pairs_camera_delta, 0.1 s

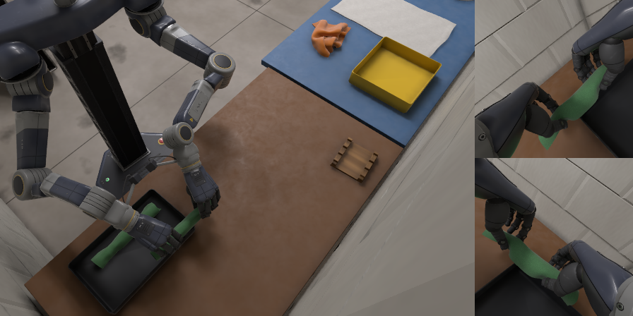R -183 233 983, 30 52 80, 86 22 -47, 23, tips 20 22 125, 22 63 127, 4 57 127, -13 55 122, -28 52 109. L -104 158 1028, 7 74 67, -53 -54 65, 21, tips 23 -21 126, 21 -58 128, 9 -56 129, -12 -47 120, -28 -49 109. Base. Camera 1910, 0 -51 -86

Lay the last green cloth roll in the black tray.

R: position x=-41 y=+24 z=-16 rotation rx=-2.5 ry=+2.3 rz=-1.9 grip=-15 thumb thumb_x=+0 thumb_y=+44 thumb_z=-17 index index_x=-2 index_y=-23 index_z=-9 middle middle_x=+1 middle_y=-15 middle_z=-7 ring ring_x=+0 ring_y=-5 ring_z=-2 little little_x=+0 little_y=-1 little_z=+0 | L: position x=-44 y=+25 z=-16 rotation rx=-3.1 ry=+2.7 rz=-1.6 grip=-15 thumb thumb_x=-3 thumb_y=-46 thumb_z=-18 index index_x=-1 index_y=+27 index_z=-12 middle middle_x=-4 middle_y=+17 middle_z=-9 ring ring_x=+0 ring_y=+0 ring_z=+0 little little_x=+0 little_y=-1 little_z=+0 | base forward=+0 left=+0 turn_left=+0.0
